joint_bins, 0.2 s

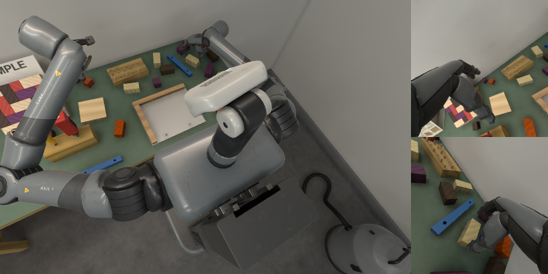R joints 30 45 -23 88 56 -61 -5, 672 -279 70, 3 2 -100, 88 47 4, 77, tips 17 0 124, 28 94 125, 6 94 125, -13 40 66. L joints 46 65 -21 124 60 -97 52, 564 224 332, 0 0 -100, -100 0 0, 96, tips 17 13 122, 29 -106 123, 6 -107 125, -13 -41 67. Torso joints 663. Base. Camera -43 147 905, 30 -28 -91, -49 -87 10

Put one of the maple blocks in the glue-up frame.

127 126 127 125 127 131 126 213 128 123 128 128 131 128 128 130 128 128 127 130 128 128 128 128 128 128 128 255 128 128 128 128 128 128 128 128 128 128 128 128 128 128 128 128
